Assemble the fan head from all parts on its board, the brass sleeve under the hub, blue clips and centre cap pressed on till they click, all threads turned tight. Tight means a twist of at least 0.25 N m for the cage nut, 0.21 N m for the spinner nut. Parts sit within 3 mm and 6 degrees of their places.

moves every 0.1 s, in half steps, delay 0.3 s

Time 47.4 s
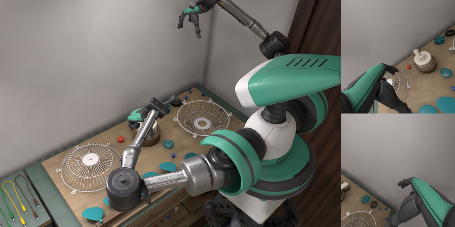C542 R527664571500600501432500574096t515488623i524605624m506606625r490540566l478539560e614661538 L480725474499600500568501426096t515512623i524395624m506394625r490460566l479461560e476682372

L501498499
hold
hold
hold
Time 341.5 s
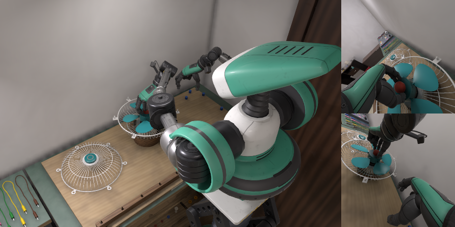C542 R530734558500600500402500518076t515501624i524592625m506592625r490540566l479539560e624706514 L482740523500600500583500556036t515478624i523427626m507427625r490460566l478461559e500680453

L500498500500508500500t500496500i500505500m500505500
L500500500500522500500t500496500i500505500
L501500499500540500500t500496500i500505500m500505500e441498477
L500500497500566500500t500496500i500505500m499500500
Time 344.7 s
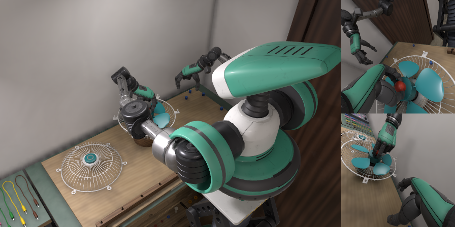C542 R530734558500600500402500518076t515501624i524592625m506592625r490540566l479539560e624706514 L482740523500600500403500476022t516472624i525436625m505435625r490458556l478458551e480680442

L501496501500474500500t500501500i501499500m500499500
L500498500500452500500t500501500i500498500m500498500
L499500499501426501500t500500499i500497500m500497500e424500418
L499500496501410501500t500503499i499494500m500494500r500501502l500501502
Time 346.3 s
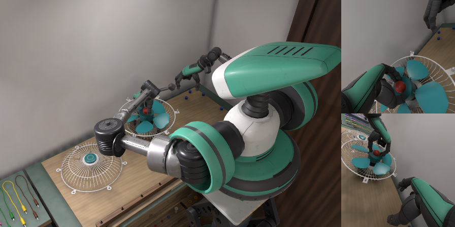C542 R530734558500600500402500518076t515501624i524592625m506592625r490540566l479539560e624706514 L481739523501600500547500412037t515479624i524427625m506428625r490460565l478460558e461681421

L499498499499442501500e540494545
L500502497497468500500
hold
hold
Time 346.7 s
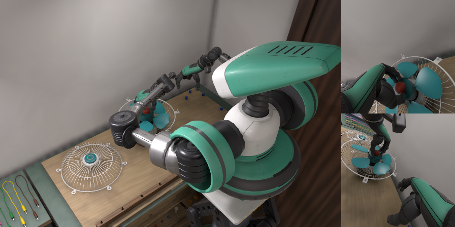C542 R530734558500600500402500518076t515501624i524592625m506592625r490540566l479539560e624706514 L481739523500600501592500461037t515479624i524427625m506428625r490460566l479461559e471683433

hold
L501498499500502500500t500497500i500503500m500503500
L501498499500508500500t500496500i500504500m500504500
L500500500500522500500i500504500
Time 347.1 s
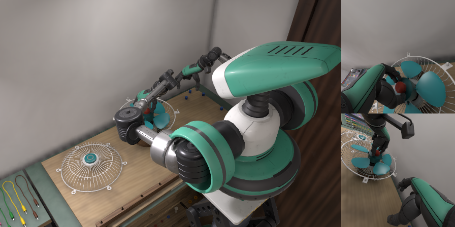C542 R530734558500600500402500518076t515501624i524592625m506592625r490540566l479539560e624706514 L481739523500600500597500474037t515479624i524427625m506428625r490460566l479461559e474683436

L499500499500540500500t500497500i500504500m500504500
L499500499500566500500t500497500i500504500m500504500
L500500497500588500500t500501500i500504500m500504500e449486443
L501500499500598500500t500502500i500505500m500499500
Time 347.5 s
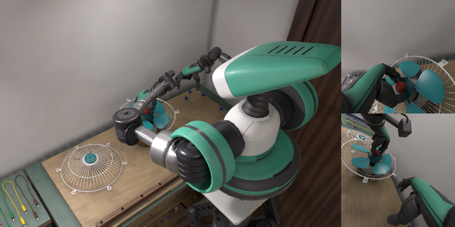C542 R530734558500600500402500518076t515501624i524592625m506592625r490540566l479539560e624706514 L481739523500600500593500463029t515476624i524431625m506431625r490460566l479461559e472683435

L504500499500600497500t500493499i499503499m500503499
L504500499500600497500t501478494i498510497m500509496r500500497l500500498e470488453
L504500499501598499500t503465487i497517494m499517493e479480470
L503498500501590499500t504464485i497520493m499518492l501500497
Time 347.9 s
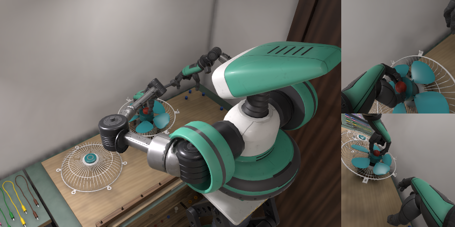C542 R530734558500600500402500518076t515501624i524592625m506592625r490540566l479539560e624706514 L481740523499600499553500415028t515477624i524434626m506433625r490460566l479461559e463680424

L503498500501584499500i497521492m499519492r500500497
L501498501501582499500l501499497
L501498501501584499500t504465485r500500497
L501498501500586500500t504464484i498519493r500500497l500500498
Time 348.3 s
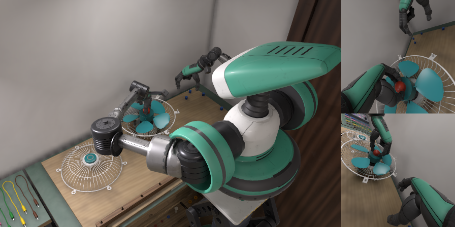C542 R530734558500600500402500518076t515501624i524592625m506592625r490540566l479539560e624706514 L482740523499600499487499401023t515473624i523434625m506434625r490460563l479461557e458678418

L501498501500592500500l500500498
L501498501500594500500t503464484r500499497l500500498
L501498501500582500500
L503498503500564500500
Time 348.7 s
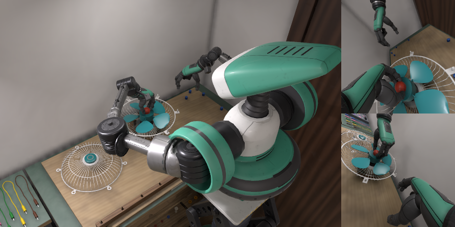C542 R530734558500600500402500518076t515501624i524592625m506592625r490540566l479539560e624706514 L482740523499600500432499427023t516473624i524435625m505435625r491460560l479460554e462682423

L503498500500536500500t501464484r499499499l500499499
L503498500499514501500
hold
Lr500499499l500499499
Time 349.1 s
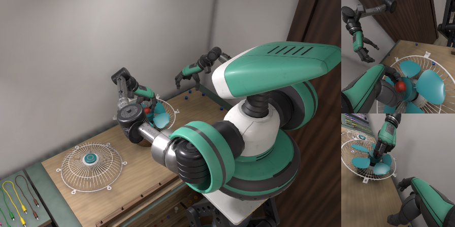C542 R530734558500600500402500518076t515501624i524592625m506592625r490540566l479539560e624706514 L482740523501600500404501472023t517473624i524435625m505435625r491459558l479460552e476682439

Lt501472490i498514496m500513495
L501498501500498500500t500490498i499505499m500505499
L501498501500492500500t500501500i500499500m500499500r500501501l500501501
L501500499499478501500t500501500i500499500e463502469
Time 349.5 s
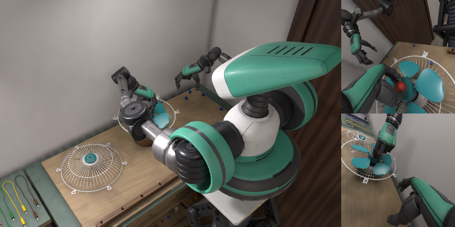C542 R530734558500600500402500518076t515501624i524592625m506592625r490540566l479539560e624706514 L482740523500600500403500475023t516473624i524435625m505435625r490458557l478459551e480681442

L501500499499460501500t500501499i500498499m500498499
L500500497500434500500t500500499i500497500m500497500
L500500497501414501500t501504499i500494500m500494500r500500501l501500501
L501500496501408501500t500503500r500500503l501501504
